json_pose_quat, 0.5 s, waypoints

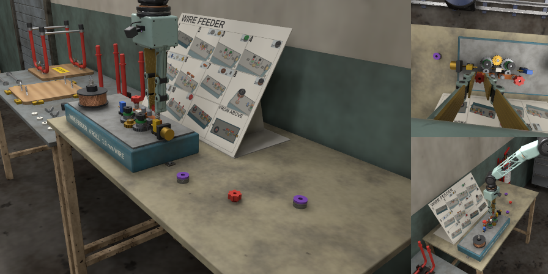R 862 290 969, 0 0 -100, 6 100 0, 28. Base. Camera 309 -643 1308, 57 73 -38, 79 -61 1
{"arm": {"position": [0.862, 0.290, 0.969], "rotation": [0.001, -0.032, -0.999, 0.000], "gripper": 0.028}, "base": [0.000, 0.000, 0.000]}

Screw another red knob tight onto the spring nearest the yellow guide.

{"arm": {"position": [0.863, 0.291, 0.967], "rotation": [0.001, -0.430, -0.903, 0.000], "gripper": 0.000}}
